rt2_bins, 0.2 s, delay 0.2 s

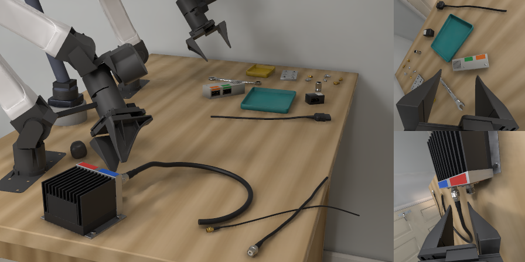R 273 -365 72, 56 -46 -69, -65 26 -71, 35. L 316 343 121, 58 -20 -79, -79 -38 -48, 75. Camera 636 -1279 510, -21 91 -36, 97 23 1

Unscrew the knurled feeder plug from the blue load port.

0 134 118 123 124 126 127 136 128 128 128 128 128 128 0
